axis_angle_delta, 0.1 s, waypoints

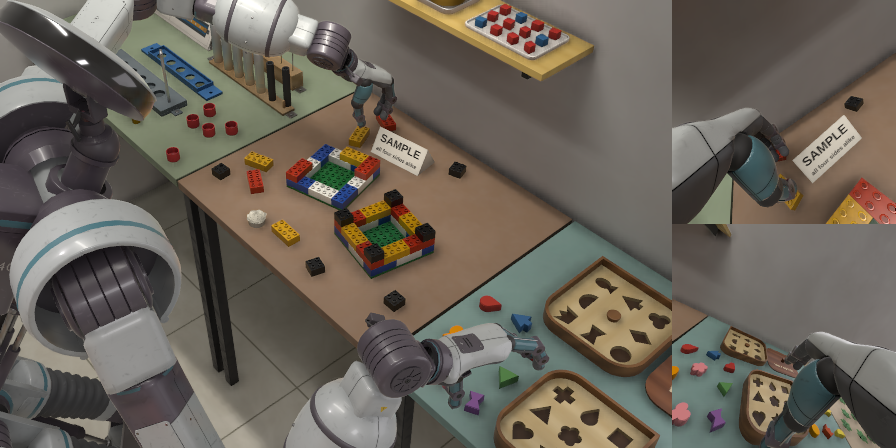R 599 -497 187, 37 -4 -93, 92 -11 38, 119, tips 21 -14 152, 30 130 154, 6 130 155. L 844 329 93, -2 0 -100, -98 -18 2, 41, tips 21 -27 153, 30 -89 155, 6 -89 154. Base. Camera 4 -1107 1281, 34 65 -68, 89 -46 -1

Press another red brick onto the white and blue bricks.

right position: 0.0 0.0 0.0; rotation: -0.66 0.42 0.62 0.4; thumb: 0.0 0.0 0.0; index: 0.0 0.0 0.0; middle: 0.0 0.0 0.0
left position: 7.0 5.2 -1.5; rotation: -0.01 0.07 -1.00 16.1; gripper: 4.2; thumb: -0.1 -0.1 0.0; index: 0.0 0.0 0.0; middle: 0.0 -0.1 0.0
base: 0.0 0.0 0.0
